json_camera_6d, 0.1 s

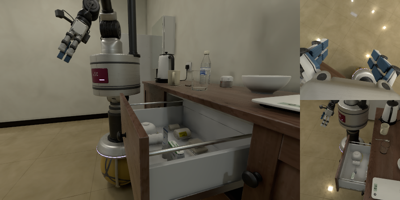R -357 -179 552, -34 91 -23, -59 -2 80, 120. Camera 321, -1 -98 -21
{"arm": {"position": [-0.357, -0.179, 0.552], "rotation": [-0.729, -0.407, -0.550, -0.594, -0.023, 0.804], "gripper": 0.120}}

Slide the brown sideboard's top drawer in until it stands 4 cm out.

{"arm": {"position": [-0.357, -0.179, 0.552], "rotation": [-0.729, -0.407, -0.550, -0.594, -0.023, 0.804], "gripper": 0.080}}
